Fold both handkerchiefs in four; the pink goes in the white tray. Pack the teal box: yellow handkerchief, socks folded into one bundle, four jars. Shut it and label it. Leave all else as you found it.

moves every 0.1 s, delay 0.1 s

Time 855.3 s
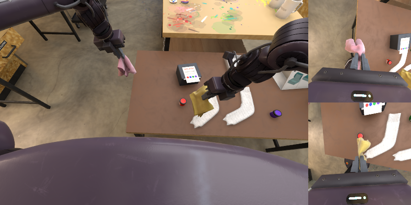C563 R552612313477597512596521515003e628544261 L463608367521596516598480495009e399533300

hold
hold
hold
hold
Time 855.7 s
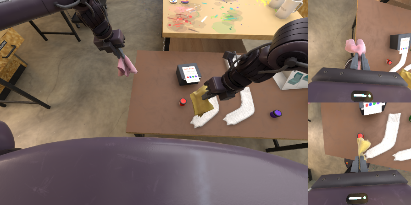C563 R553612313477597512596521515003e628544261 L463608367521596516598480495009e399533300

hold
hold
hold
hold
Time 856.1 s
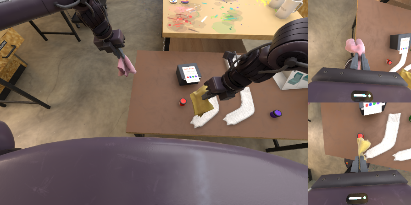C563 R553612313477597512596521515003e628544261 L463608367521596516598480495009e399533300

hold
hold
hold
hold
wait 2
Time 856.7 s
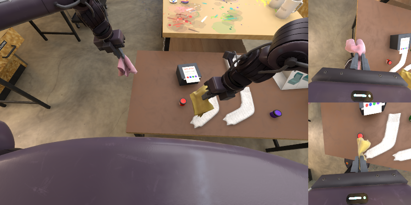C563 R553612313477597512596521515003e628544261 L463608367521596516598480495009e399533300

hold
hold
hold
hold
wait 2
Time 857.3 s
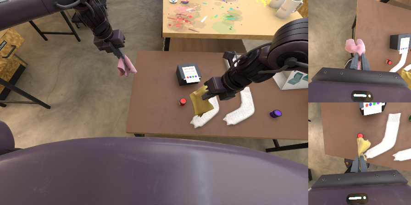C563 R553612313477597512596521515003e628544261 L463608367521596516598480495009e399533300

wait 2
R485504498501499500500 L507500506502500500500
R470509497501498500500 L515501513503500501500
R465511497501498499500 L518502515503500502500
R466511498501498500500e481500533 L517502516503499502500
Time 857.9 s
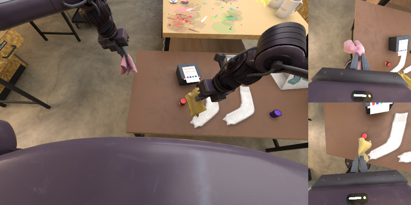C563 R542615312477597512596521518003e623545271 L468609372520596519598481494009e404533304

R466511497501498500500 L517501515504499501500
R466510496501498500500 L518500514504499501500
R465510496500497500500 L517500514503499501500
R465510497 L517501514503500501500
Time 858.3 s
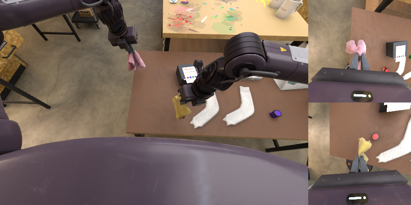C563 R527621311477597512596520522003e614546285 L476610379517596524598483495009e413533309

R466511497501498500500 L517501515504500501500
R466510497501498500500e471503527 L518501515504500501500
R466510497501498500500 L518500514503499502500e526501509
R468510497501498500500 L517500514503499502500e527500509
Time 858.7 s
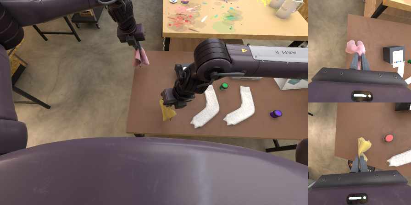C563 R512625311477597512595520524003e600547297 L484610385515595528599486495009e422533312

R479510497 L516502512503500501500e523501507
R491510498500501500500 L514507507502500501500
R496509499500502501500 L514506506502500502500
R497508499500502501500 L513506506502500502500
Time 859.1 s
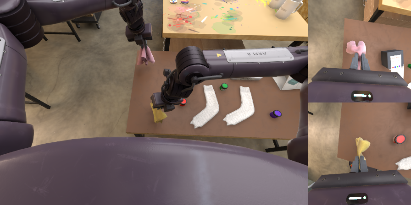C563 R506631310477596512595520524003e594551301 L490613390513594531599488494009e431535315

R497509499499502500500 L513506506
R496509499499502500500 L513506507501500502500
R496509499500503501500 L513506507502500502500
R498509499 L512505505
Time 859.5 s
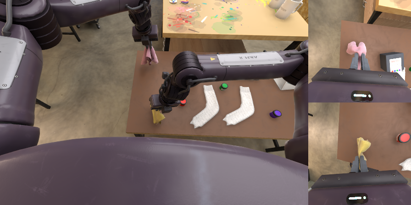C563 R505635310477596512596521520003e593554301 L496616393511594533599491494009e440537316

R503510498500502501500 L507503502501499501500
R508511499500502501500 L502500500
R510512498499502501500
R510511498
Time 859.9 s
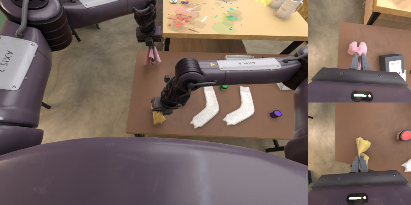C563 R507640310475596512596522517003e596557299 L498617394509594534600492495009e443537316

R511511499500502501500
R511512499500502501500
R511512498500502501500
R510511499500502501500
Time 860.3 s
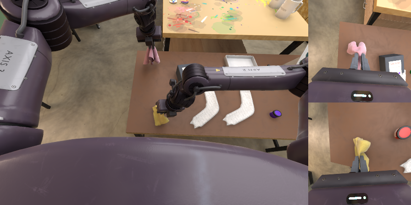C563 R512645310475596512596524514003e601560295 L498617395509594534600492495009e443537316

R510511498499502501500
R510511498
R510511498500501502500
R510509499500501502500
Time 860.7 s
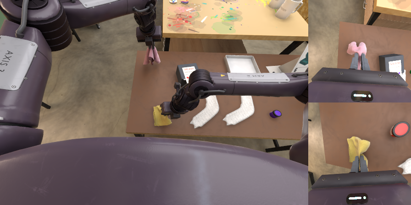C563 R517651309473596512596526512003e606562291 L498617395510594534600492495009e443537316

R510508499500501502500
R510509498500501502500
R510509498500501502500
R509508499500501502500
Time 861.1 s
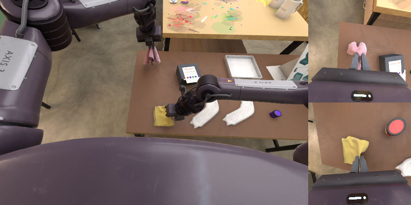C563 R521655309470595512595529511003e611563285 L498617395509594534600492495009e443537316

R509508499500501502500
R510509499500501502500
R509509498500501502500
R509508498
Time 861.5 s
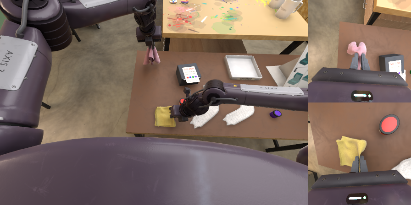C563 R526659309467594513594532509003e615564280 L498617395509594534600492495009e443537316

R506504499500500501500
R501501499
hold
hold
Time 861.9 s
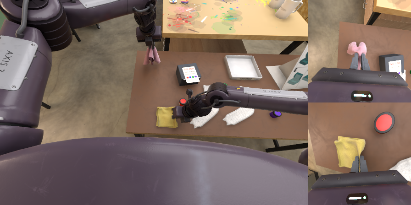C563 R527660309467593512594532509003e616564279 L498617395509594534600492495009e443537316

hold
hold
R499498499500500500521
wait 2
R500499499
